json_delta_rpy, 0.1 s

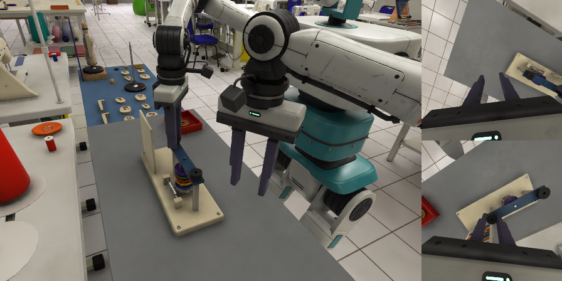R 483 -77 144, 0 1 -100, 60 80 1, 29. L 434 206 206, 0 1 -100, 57 -82 0, 44. Base. Camera 673 502 532, -39 -75 -54, -90 44 4

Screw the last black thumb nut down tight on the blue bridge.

{"right": {"rotation": {"roll": 0.0, "pitch": 0.0, "yaw": -0.8}, "grip": 0.00}}
